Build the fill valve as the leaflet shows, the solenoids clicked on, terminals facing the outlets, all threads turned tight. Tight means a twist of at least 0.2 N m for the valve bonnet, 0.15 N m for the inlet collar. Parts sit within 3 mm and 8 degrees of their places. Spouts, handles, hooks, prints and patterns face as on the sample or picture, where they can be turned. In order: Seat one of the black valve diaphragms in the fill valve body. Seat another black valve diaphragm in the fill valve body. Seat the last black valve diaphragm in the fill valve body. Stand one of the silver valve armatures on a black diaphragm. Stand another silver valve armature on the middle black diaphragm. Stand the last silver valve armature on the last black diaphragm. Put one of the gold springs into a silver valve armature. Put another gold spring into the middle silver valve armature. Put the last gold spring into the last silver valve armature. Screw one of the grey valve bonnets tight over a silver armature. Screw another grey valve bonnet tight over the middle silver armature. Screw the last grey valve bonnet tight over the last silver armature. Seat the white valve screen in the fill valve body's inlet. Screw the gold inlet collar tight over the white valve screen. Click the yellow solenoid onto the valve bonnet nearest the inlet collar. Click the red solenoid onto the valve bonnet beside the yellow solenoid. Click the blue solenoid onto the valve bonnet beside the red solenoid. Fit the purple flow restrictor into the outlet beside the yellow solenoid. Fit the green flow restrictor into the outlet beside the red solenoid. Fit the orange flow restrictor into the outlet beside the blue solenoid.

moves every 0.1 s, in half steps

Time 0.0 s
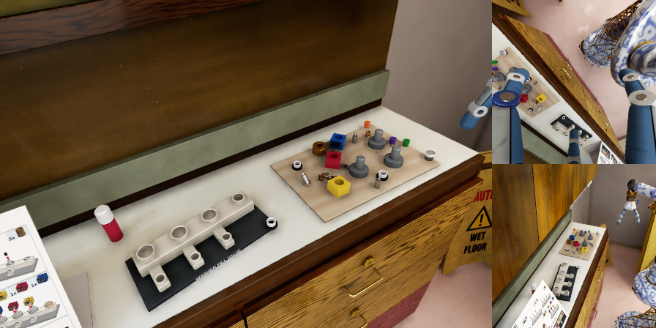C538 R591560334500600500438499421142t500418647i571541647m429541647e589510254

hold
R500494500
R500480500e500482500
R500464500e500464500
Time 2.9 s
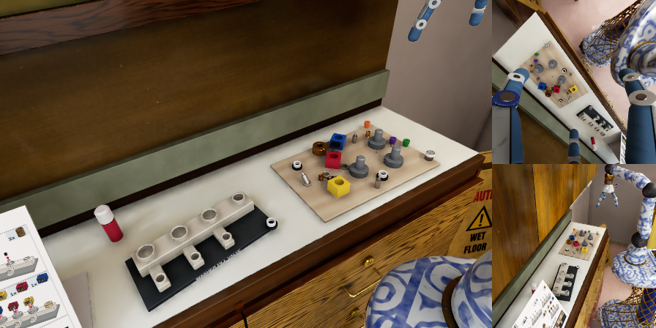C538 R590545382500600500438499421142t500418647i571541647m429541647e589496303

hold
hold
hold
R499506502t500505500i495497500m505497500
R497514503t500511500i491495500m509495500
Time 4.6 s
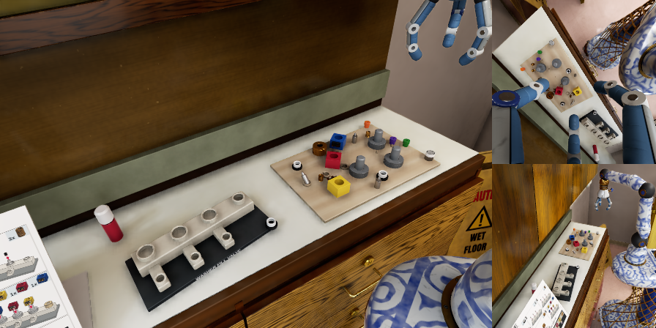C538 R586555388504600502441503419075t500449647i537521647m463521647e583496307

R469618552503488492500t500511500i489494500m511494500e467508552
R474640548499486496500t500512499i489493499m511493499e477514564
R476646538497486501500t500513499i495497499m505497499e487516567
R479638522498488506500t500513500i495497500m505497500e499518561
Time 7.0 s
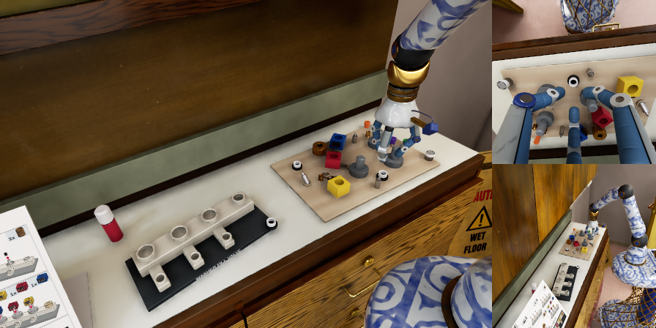C538 R577620399500600500403500523032t500476646i521512646m479512646e575505336

R503522499500584500500
R500528500500564500500
R500534500500538500500
R502528501502516501500
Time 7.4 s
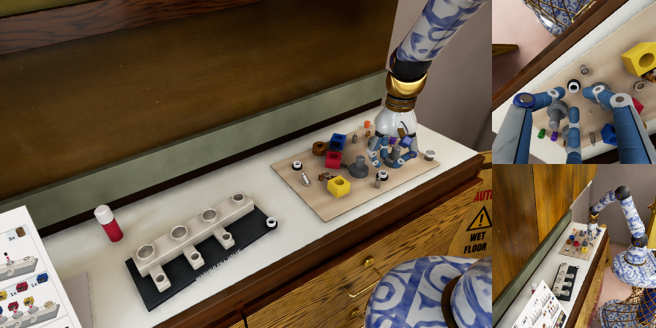C538 R578625398500600500423500563032t500476646i521512646m479512646e572507340

R500518500
R498508499500500500500
hold
hold
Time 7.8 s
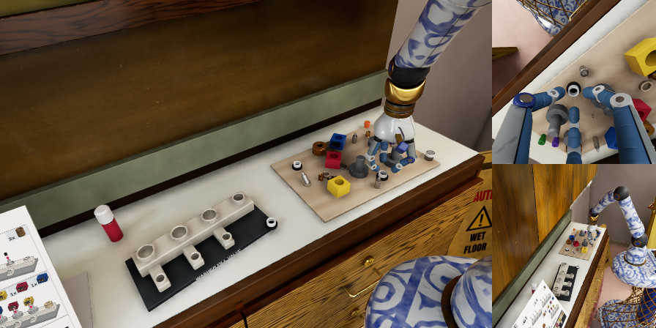C538 R578628398500600500426500567032t500476646i521512646m479512646e572508341

R502506501
R502514501
R500522500
R500526500502502501500
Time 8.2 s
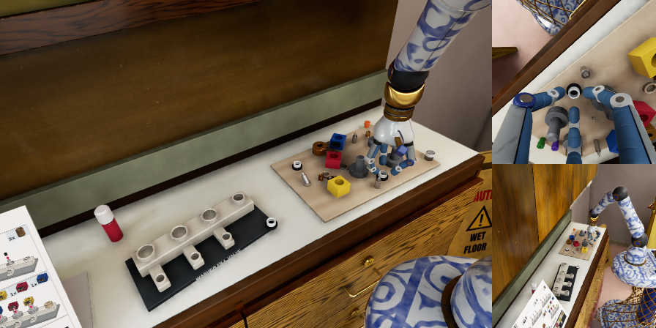C538 R578631399500600500426500567032t500476646i521512646m479512646e571509343

R500524500
R500518500500500500500t500502500i499499500m501499500
R500508500t500505500i497498500m503498500
R500500500500498500500
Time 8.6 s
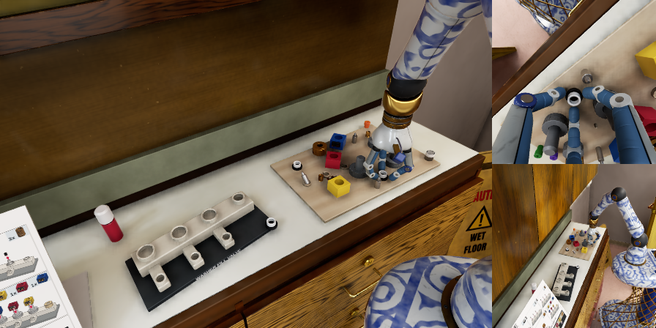C538 R578635399500600500426500567030t500478646i520512646m480512646e571511346

Rt500505500i497498500m503498500
R500500500t500505500i497498500m503498500
Rt500505500i497498500m503498500
Rt500505500i497498500m504498500
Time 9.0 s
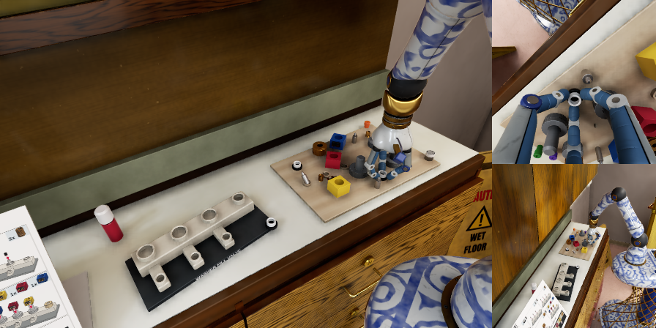C538 R578635399500600500425500567021t500483646i517510646m483510646e571511346

Rt500499500i496498500m504498500
R500498500t500503498i496498498m504498498
R500488500t500505497i493496496m506496496
R500472500t500507497m507496496
